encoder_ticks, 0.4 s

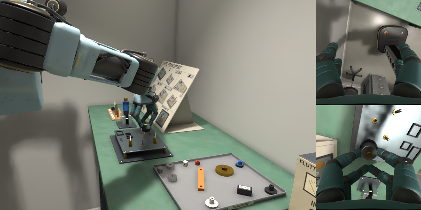R joints 71 -9 -78 51 -113 90 60, 501 80 56, -2 -1 -100, -100 2 2, 22, tips 18 -18 130, 19 21 131, -19 5 126, -19 -5 126. L joints 118 103 -88 133 -73 115 -56, 280 383 273, 0 0 -100, 0 -100 0, 112, tips 19 66 131, 19 -66 131, -19 -66 131, -19 66 131. Torso joints 684. Base. Camera 11 -693 373, 57 78 -26, 81 -58 2
2858,1945,1158,2630,765,3075,2725,22,18,-18,130,19,21,131,-19,5,126,-19,-5,126,3392,3220,1046,3565,1213,3361,1412,112,19,66,131,19,-66,131,-19,-66,131,-19,66,131,684,0,0,2048

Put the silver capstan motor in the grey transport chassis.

2851,1943,1155,2620,763,3064,2719,7,18,10,117,19,-23,103,-19,-20,108,-19,20,108,3391,3216,1046,3562,1213,3361,1412,112,19,66,131,19,-66,131,-19,-66,131,-19,66,131,683,0,0,2048
